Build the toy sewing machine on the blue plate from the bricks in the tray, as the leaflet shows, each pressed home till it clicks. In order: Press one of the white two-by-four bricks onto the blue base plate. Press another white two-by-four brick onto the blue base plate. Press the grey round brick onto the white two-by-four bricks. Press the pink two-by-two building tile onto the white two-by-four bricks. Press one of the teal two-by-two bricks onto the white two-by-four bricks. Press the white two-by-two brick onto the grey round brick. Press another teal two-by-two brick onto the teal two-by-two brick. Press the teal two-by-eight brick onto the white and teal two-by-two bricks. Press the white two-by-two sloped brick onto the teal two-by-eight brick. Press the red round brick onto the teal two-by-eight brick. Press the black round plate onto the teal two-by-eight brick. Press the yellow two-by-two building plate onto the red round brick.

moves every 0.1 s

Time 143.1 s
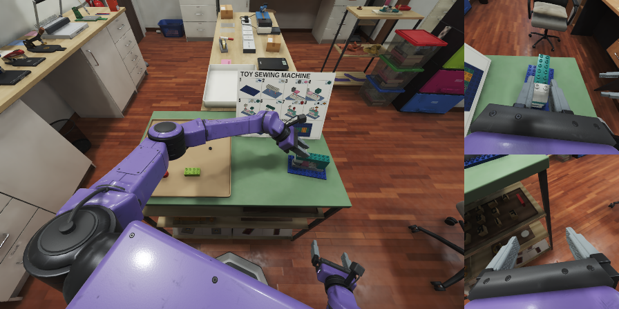C554 R590677275532557576592500461094e592609161 L575635355580558484479501402030e456590330 E523554

L500502500
L500501500
L500501500500500503514
hold
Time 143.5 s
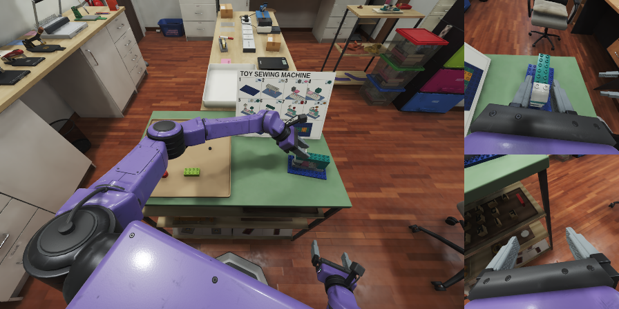C554 R589677274532557575592500461094e592609160 L575635354579560484479500402045e455589330 E523554

hold
hold
L500498500
L500490500
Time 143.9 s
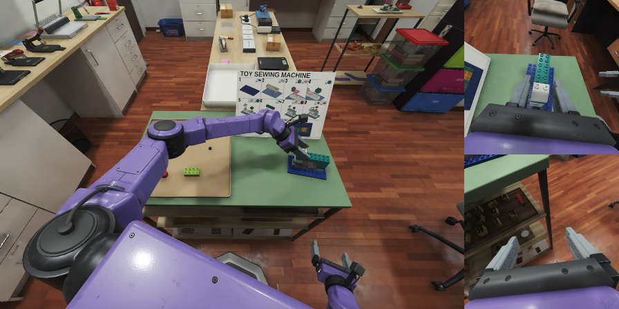C554 R589677274532557575592500461094e592609160 L575635354578560484479500402044e456588330 E523554

L497480500
L484473499500497500500
L468471498500495500506
L450478496500492500500
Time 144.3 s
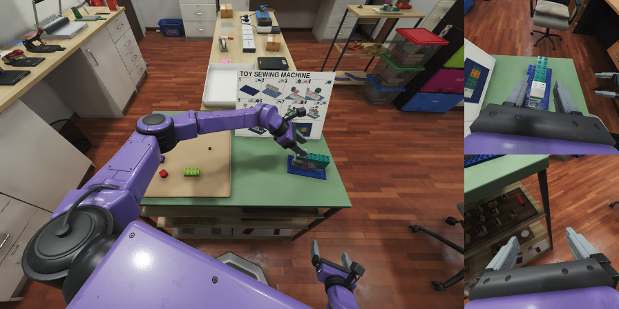C554 R589677274532557575592500461094e592609160 L569627353578561487483501401050e450584331 E523554

L438487495500490500500
L431497494500488500500
L428504494499488500500
L427507493499487500500
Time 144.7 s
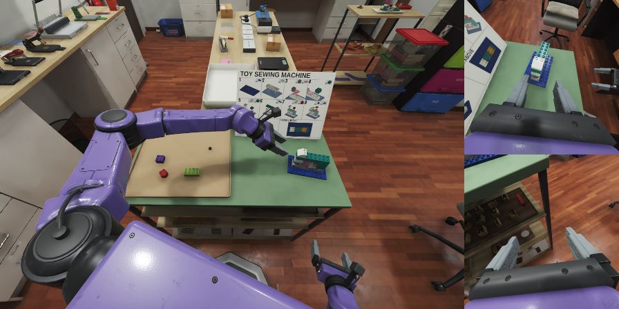C554 R589677274532557575592500461094e592609160 L547626352580561497496501400050e427580330 E523554

L427509493499486500500
L427510493499485500500
L427510494499484500500
L427510494499484500500
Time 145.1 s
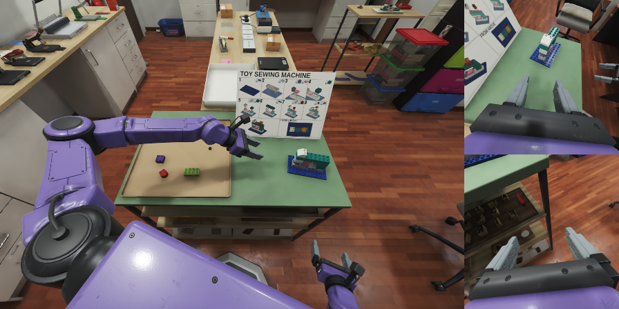C554 R589677274532557575592500461094e592609160 L524629350579560511513500401050e405577320 E523554

L427510494500484501500
L427510495500484501500
L426510495500483501500
L426510494499483501500
